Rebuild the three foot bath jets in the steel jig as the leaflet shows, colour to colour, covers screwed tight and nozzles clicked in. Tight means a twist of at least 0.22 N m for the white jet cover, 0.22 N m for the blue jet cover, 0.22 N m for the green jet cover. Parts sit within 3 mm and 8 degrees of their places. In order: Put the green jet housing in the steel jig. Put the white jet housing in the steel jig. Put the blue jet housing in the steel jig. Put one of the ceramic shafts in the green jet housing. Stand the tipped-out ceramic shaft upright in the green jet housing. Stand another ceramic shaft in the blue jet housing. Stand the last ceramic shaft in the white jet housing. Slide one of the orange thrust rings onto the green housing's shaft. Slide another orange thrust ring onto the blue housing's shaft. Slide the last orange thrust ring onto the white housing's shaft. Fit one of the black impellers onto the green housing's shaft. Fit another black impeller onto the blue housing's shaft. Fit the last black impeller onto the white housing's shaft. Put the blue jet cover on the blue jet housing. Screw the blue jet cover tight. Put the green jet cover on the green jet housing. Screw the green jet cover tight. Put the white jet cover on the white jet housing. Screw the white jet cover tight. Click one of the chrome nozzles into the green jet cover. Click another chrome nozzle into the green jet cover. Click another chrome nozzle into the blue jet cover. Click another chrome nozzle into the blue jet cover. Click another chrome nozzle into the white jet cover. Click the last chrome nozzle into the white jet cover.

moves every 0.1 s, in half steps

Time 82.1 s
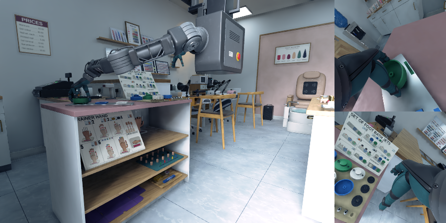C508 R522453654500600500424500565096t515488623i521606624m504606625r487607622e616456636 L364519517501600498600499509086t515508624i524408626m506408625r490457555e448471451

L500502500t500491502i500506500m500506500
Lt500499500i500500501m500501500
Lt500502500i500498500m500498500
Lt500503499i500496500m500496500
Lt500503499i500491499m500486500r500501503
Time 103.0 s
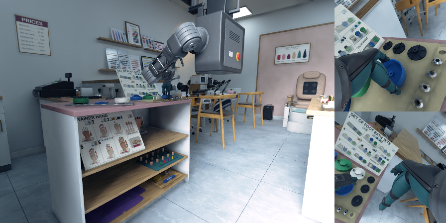C508 R522453654500600500424500565096t515488623i521606624m504606625r487607622e616456636 L498520625500600500533500406086t515504625i524401626m506405625r490460559e476481516

hold
L500498500
L500488500i499507502r500499498
L500472500
L497454497e487478502
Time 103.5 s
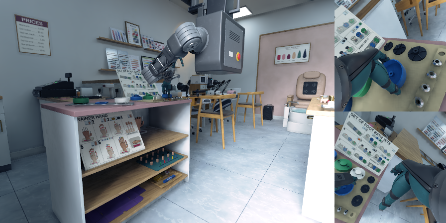C508 R522453654500600500424500565096t515488623i521606624m504606625r487607622e616456636 L498517625500600500533500406087t515504625i524399626m506405625r490458556e476480516

L489444488500498500500t499482502i500510502r499499499
L466448469500494500500
L445460446500490500500
L431474429500488500500i499506501
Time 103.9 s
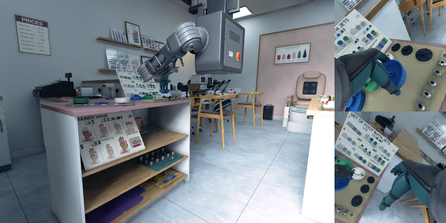C508 R522453654500600500424500565096t515488623i521606624m504606625r487607622e616456636 L492507618500600501537501407086t515505625i524402627m506406625r489457555e469478511

L426484426498486499500
L425492423498484499500e454502430
L427496424498484499500e457500427
L425496423498482499500e462502424
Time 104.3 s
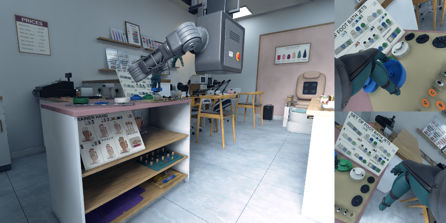C508 R522453654500600500424500565096t515488623i521606624m504606625r487607622e616456636 L476504601500600500548500412086t515505625i523402626m506406625r489457555e459479496

L424496425500482500500e469502424
L425498423500480500500e473498423
L425496423498480499500
L425496423498480499500
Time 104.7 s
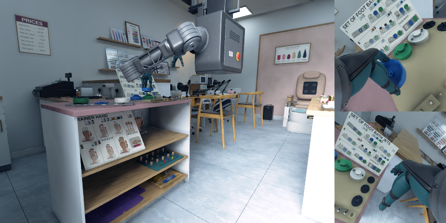C508 R522453654500600500424500564096t515488623i521606624m504606625r487607622e616456636 L459503584500600500560500420086t515505625i523402626m506406625r489457555e452479479

L425496423500480500500
L425496423500480500500
L425496423498480499500
L424496425498480501500e491480426
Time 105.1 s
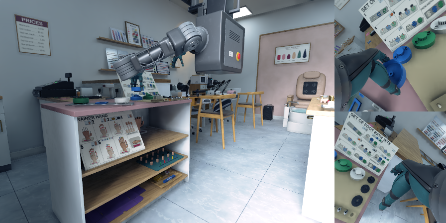C508 R522453654500600500424500564096t515488623i521606624m504606625r487607622e616456636 L443503567501600500571500430086t515505625i523402626m506406625r489457555e450477462

L425496423499480502500e494476429
L425496423500480500500e498478430
L425496423500480500500
L425496423500480500500
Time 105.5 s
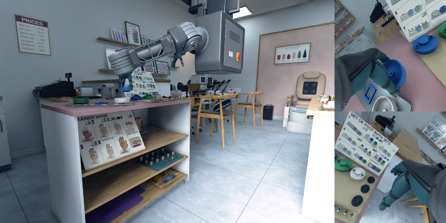C508 R522453654500600500424500565096t515488623i521606624m504606625r487607622e616456636 L426502551500600500581500442086t515505625i523402626m506406625r489457555e449472446

L425496423498482499500
L425498423498484499500
L428500426499486502500
L433504430499488502500
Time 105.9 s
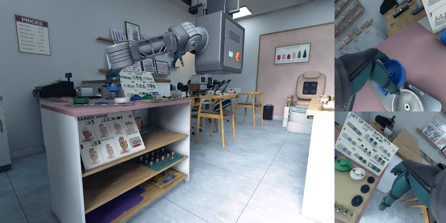C508 R522453654500600500424500564096t515488623i521606624m504606625r487607622e616456636 L410501534500600500588500452086t515505625i523402626m506406625r489457555e451467434

L440508436500490500500
L449514447500492500500e510480466
L458522458500494500500e507484475
L473530473
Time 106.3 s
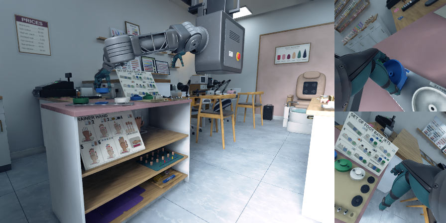C508 R522453654500600500424500564096t515488623i521606624m504606625r487607622e616456636 L399505522500600500591500458086t515505625i523402626m506406625r489457555e453463427

L488532486
L495526494
L499520498
L500510500
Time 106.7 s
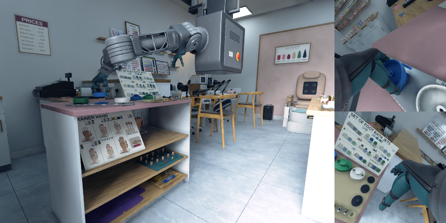C508 R522453654500600500424500565096t515488623i521606624m504606625r487607622e616456636 L397511520500600500591500458086t515505625i523402626m506406625r489457555e454464425

hold
hold
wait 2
L499508502t499483503i501505502m500515500
L499516502499498502500
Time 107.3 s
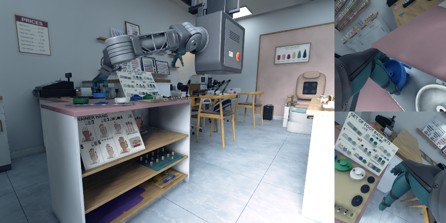C508 R522453654500600500424500565096t515488623i521606624m504606625r487607622e616456636 L397512520500600500591500458086t515505625i524402626m506405625r489457555e454464426

L499522502
L499522502
L500518500
L500514500t501482503i499507502
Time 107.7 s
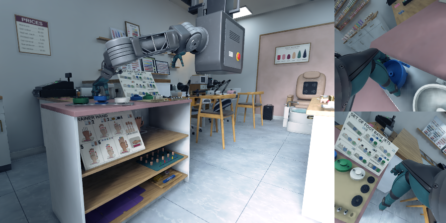C508 R522453654500600500424500565096t515488623i521606624m504606625r487607622e616456636 L397516521499600500591500459089t514507625i525400626m506405626r489457555e454466426

L500510500
L500510500
L500508500t501481503m500513499
L500508500
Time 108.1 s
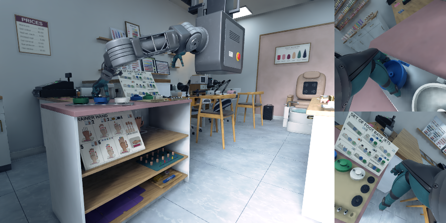C508 R522453654500600500424500565096t515488623i521606624m504606625r487607622e616456636 L397518521499600500591500459089t515508624i524401626m506407626r489457555e455467426

L500508500
L502508501
L502506501
hold
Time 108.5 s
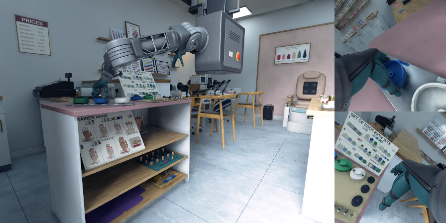C508 R522453654500600500424500564096t515488623i521606624m504606625r487607622e616456636 L396519521499600500591501459089t515508624i524401626m506407626r489457555e455467426

hold
Lt500490502i500503501m500506500
Lt501500500i500499500m500500501
Lt500502499i500498499m500498500
Lt500503499m500496500
Lt500503499i500498499m500488499r500501503
Li500496498r501502506
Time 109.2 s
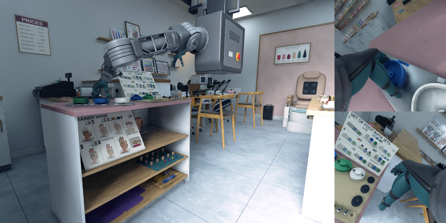C508 R522453654500600500424500565096t515488623i521606624m504606625r487607622e616456636 L396519521499600500591501459094t515511623i524400626m506404627r489457555e455467426

Li500494498r501502508
Li500493498
Li500493497r500501505
Li500496498
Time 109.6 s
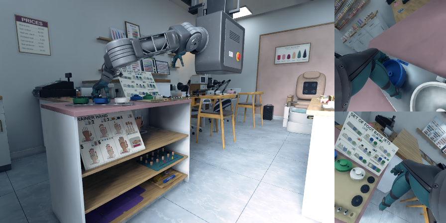C508 R522453654500600500424500565096t515488623i521606624m504606625r487607622e616456636 L397520521500600500591500459096t515513623i524394624m506394626r490460564e455467426

Li501500500r500500502
Li500502501
hold
hold
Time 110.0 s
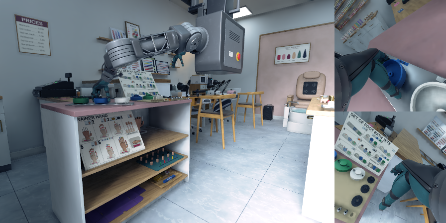C508 R522453654500600500424500565096t515488623i521606624m504606625r487607622e616456636 L397520521499600500591500459096t515513623i524394624m506394626r490460566e455467426

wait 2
L500494500
L500480500
L498468499
L500460500
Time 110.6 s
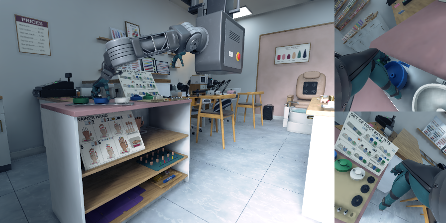C508 R522453654500600500424500565096t515488623i521606624m504606625r487607622e616456636 L397516521499600500591501459096t515513623i524394624m506394626r490460566e455466426

L500460500
L500466500
L500478500
hold
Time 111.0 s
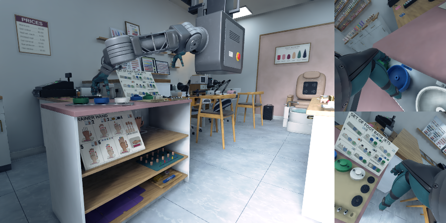C508 R522453654500600500424500565096t515488623i521606624m504606625r487607622e616456636 L397509521499600500591500459096t515513623i524394624m506394626r490460566e454464426

hold
hold
Lm500501500
Li497500500m500517499
Li494500500m499546485
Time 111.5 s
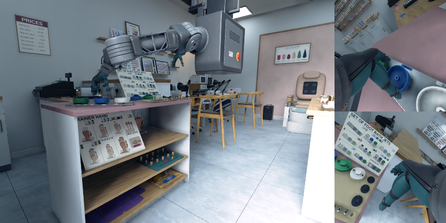C508 R522453654500600500424500565096t515488623i521606624m504606625r487607622e616456636 L397509521499600500591500459096t515513623i522394624m506404625r490460566e454464426

Li493500499m500558461
Li494500499m501542453
Lm501518464
hold
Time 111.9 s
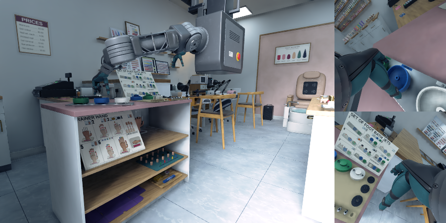C508 R522453654500600500424500565096t515488623i521606624m504606625r487607622e616456636 L397509521499600500591500459071t515513623i515398625m506456577r490460566e454464426

Lm500501495
Li500496499
L500492500t500482502i500512501
L500480500
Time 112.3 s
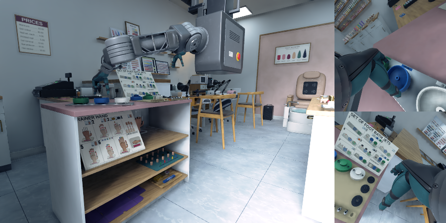C508 R522453654500600500424500565096t515488623i521606624m504606625r487607622e616456636 L397507521499600499591500459059t515504624i515404626m506457575r490460566e454464426

L509468505t500484501i500513500
L523462513t500489500i500509500
L545466524t500488500i500510500
L566476537t500487500i500512500
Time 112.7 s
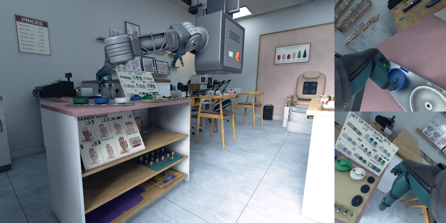C508 R522453654500600500424500565096t515488623i521606624m504606625r487607622e616456636 L404500524499600500591501459036t515488625i515418626m506457575r490460566e453463427

L581488543t500489500i500510500
L590496548t500491500i500512500e491514529
L592500549t500492500i500508500e490516534
L592504549t500498500i500507500
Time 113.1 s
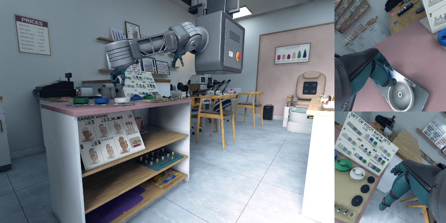C508 R522453654500600500424500565096t515488623i521606624m504606625r487607622e616456636 L423499534499600500591501459018t515476625i515430626m506457574r490460566e451467433

L594506549501502498500t500496500i500505500
L593504551t500498499i500505499
L591504550t501490498i501511497m500500498r500500498
L592506549498502499500t500498500i500500499m500499500r500500501
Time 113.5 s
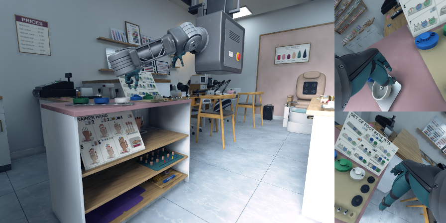C508 R522453654500600500424500565096t515488623i521606624m504606625r487607622e616456636 L441500544500600500591500458011t515473624i516436625m506457574r490460566e450474445

L592506549r500500501
L592506549m500500501r500500501e504526578
L587510545e507524573
L578514540i500499501e513524569
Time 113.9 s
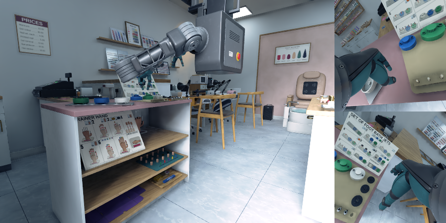C508 R522453654500600500424500565096t515488623i521606624m504606625r487607622e616456636 L463502555500600500590500457013t515473625i515434625m506456574r490460566e451480462

L569518535501502498500
L556524529
L539528522
L523532513
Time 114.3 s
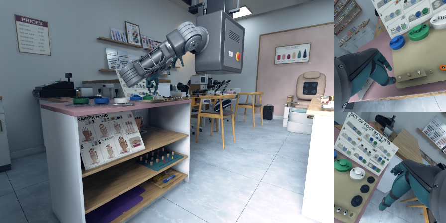C508 R522453654500600500424500565096t515488623i521606624m504606625r487607622e616456636 L473507560500600500590500457013t515473625i516433626m506457574r490460566e455485472

L513530506
L504524501
L500514500
hold
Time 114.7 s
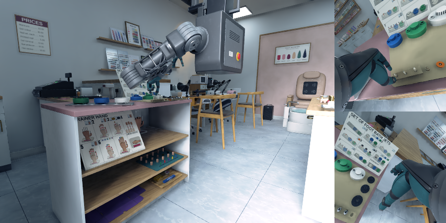C508 R522453654500600500424500564096t515488623i521606624m504606625r487607622e616456636 L475512561500600500590500457013t515473625i516433626m506457574r490460566e456487472

hold
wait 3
L497506503
L494514505
L497520503
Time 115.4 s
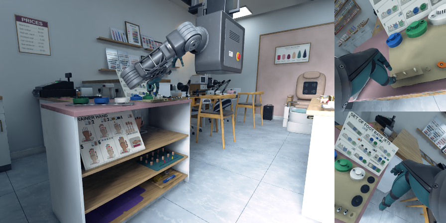C508 R522453654500600500424500565096t515488623i521606624m504606625r487607622e616456636 L474514562500600500590500457013t515473625i516433626m506457574r490460566e456487472

L498522501
L500518500
L500512500
hold
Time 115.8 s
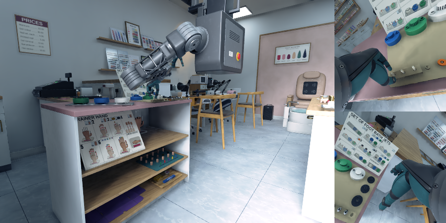C508 R522453654500600500424500565096t515488623i521606624m504606625r487607622e616456636 L474517562500600500590499457013t515473625i516433626m506457574r490460566e457489471

hold
L500500500
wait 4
Lt500494500i500506500
hold
Li500506500
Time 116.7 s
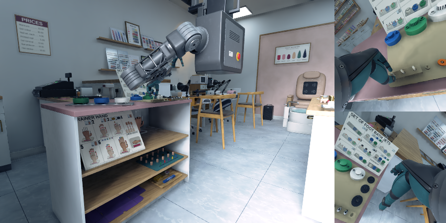C508 R522453654500600500424500565096t515488623i521606624m504606625r487607622e616456636 L474517562500600500590500457006t515468625i516438626m506457574r490460566e457489471

Lt500495500i500506500
Lt500495500i501506500
Lt500495500i501506500
Lt500495500i501507500
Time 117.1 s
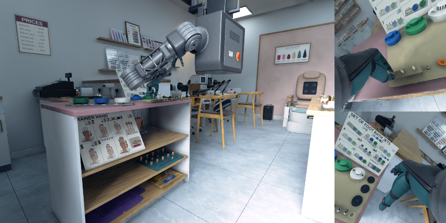C508 R522453654500600500424500565096t515488623i521606624m504606625r487607622e616456636 L474517562500600500590500457000t515463625i516444626m506457574r490460566e457489471

Lt500495500
Lt500496498i500505498m500500499r500500499
Lt501494497i501506497m500500497r500500497
hold
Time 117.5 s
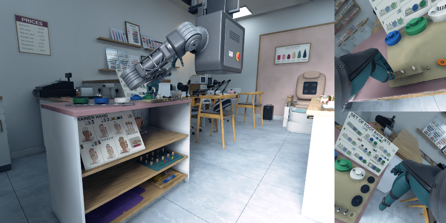C508 R522453654500600500424500565096t515488623i521606624m504606625r487607622e616456636 L474517562500600500590500457000t515462624i516446625m506457572r490460564e457489471

Li501505498m500500497r500500497
Lm500500497r500500497
hold
Lt500495499m500500497r500499498
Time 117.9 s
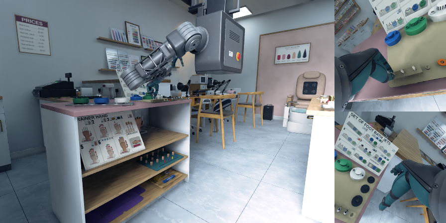C508 R522453654500600500424500565096t515488623i521606624m504606625r487607622e616456636 L474517562500600500590500457000t515462624i516445625m506457569r490460561e457489471

L500494500
L500480500e492488506
L500462500
L498448501
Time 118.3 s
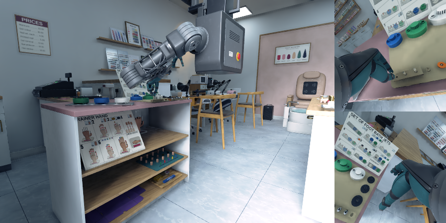C508 R522453654500600500424500565096t515488623i521606624m504606625r487607622e616456636 L474512562500600500590500457000t515462624i516446625m506456568r490459560e456487472

L483442495
L455444482
L428456470
L409470462
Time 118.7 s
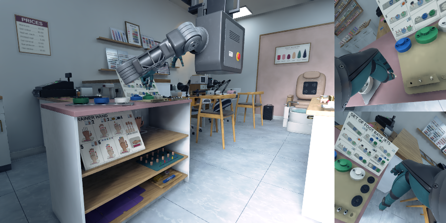C508 R522453654500600500424500564096t515488623i521606624m504606625r487607622e616456636 L463501558500600500590500457000t515462624i516446625m506456568r490459560e452482468

L404484459e481466425
L402490458
L401492460
L401496460
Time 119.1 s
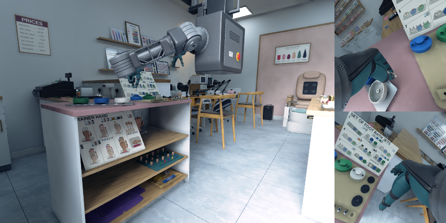C508 R522453654500600500424500564096t515488623i521606624m504606625r487607622e616456636 L441499549501600500590499457000t515462624i516446625m506456568r490459560e449475453

L401496460
L402494458
L402494458
L402496458e501472461
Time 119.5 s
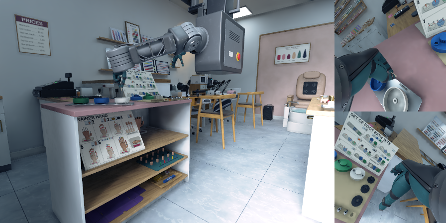C508 R522453654500600500424500565096t515488623i521606624m504606625r487607622e616456636 L419497540501600499590499457000t515462624i516446625m506456568r490459560e450470441

L401496460t502495499
L401494460
L403496460
L404496459
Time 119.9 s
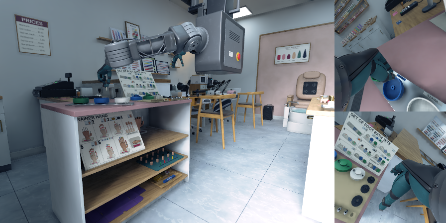C508 R522453654500600500424500565096t515488623i521606624m504606625r487607622e616456636 L398497531501600499590499457000t516462625i516446625m506456568r490459560e450466436

L404496459
L403496460
L409502462
L417506464
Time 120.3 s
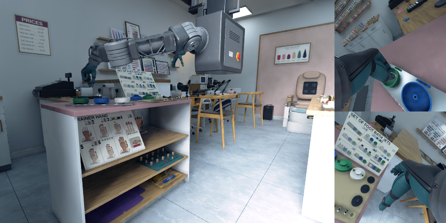C508 R522453654500600500424500565096t515488623i521606624m504606625r487607622e616456636 L377496523501600500590499457000t516462625i516445625m506456568r490459560e449465437

L428512470
L440520476
L457526483
L476532491e498500506
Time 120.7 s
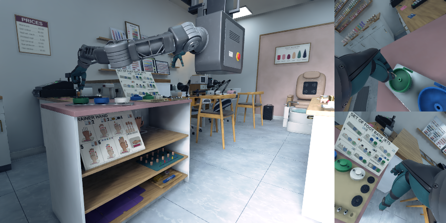C508 R522453654500600500424500565096t515488623i521606624m504606625r487607622e616456636 L365501518501600500590499457000t516462625i516445625m506456568r490459560e448465441

L489532495
L497524497
L500516500
hold
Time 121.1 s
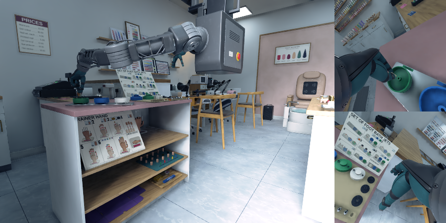C508 R522453654500600500424500564096t515488623i521606624m504606625r487607622e616456636 L365505518500600500590500457000t516462625i516446625m506456568r490459560e448466441

L500500500
hold
Lt500494498i500504499
hold
hold
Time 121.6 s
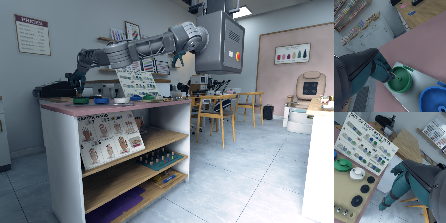C508 R522453654500600500424500565096t515488623i521606624m504606625r487607622e616456636 L365505518500600500590500457000t515462624i516445626m506457567r490459560e448466441

L502510499
L505520497t501496499i501506498
L505522497
L502518499501500502500
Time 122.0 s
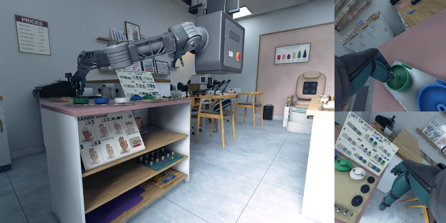C508 R522453654500600500424500565096t515488623i521606624m504606625r487607622e616456636 L365509517500600500590500457000t515462624i516445626m506457567r490459560e449467440

L500510500
L499506498500500500500
L498504499
L498504501
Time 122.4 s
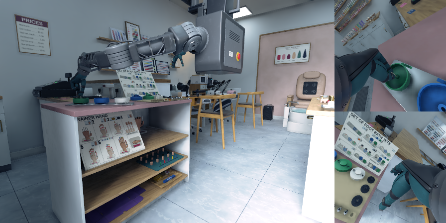C508 R522453654500600500424500565096t515488623i521606624m504606625r487607622e616456636 L365510517499600500590501457000t515462624i516445626m506457567r490459560e449467440

L498504499
hold
L500504500
L500506500
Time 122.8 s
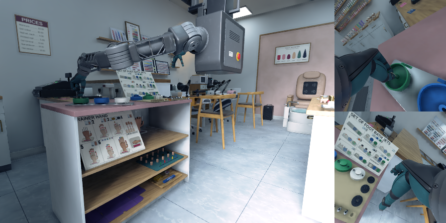C508 R522453654500600500424500565096t515488623i521606624m504606625r487607622e616456636 L365511517499600500590501457000t515462624i516445626m506457567r490459560e449468440

L502508501
L502510501
L502510499
L501510498t500497499
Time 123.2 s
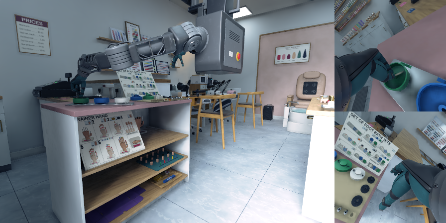C508 R522453654500600500424500565096t515488623i521606624m504606625r487607622e616456636 L365513517500600500590500457000t516460624i517448625m506457567r490459560e449468440

Lt500497499
Li501503499
hold
hold
